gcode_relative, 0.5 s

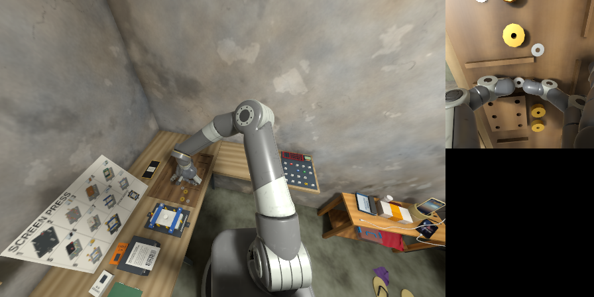R 490 333 18, 1 3 -100, 40 91 4, 10, tips 0 -19 157, 30 108 169, 0 14 160, -30 108 169. Base. Camera 19 153 831, 67 -3 -74, -5 -100 0

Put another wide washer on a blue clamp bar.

G91 G1 X-31.8 Y5.8 Z43.3 A0.3 B-0.4 C-5.3 S0.0
M100 (index) 0.0 -5.0 2.4
M100 (ring) 0.0 -5.9 2.7
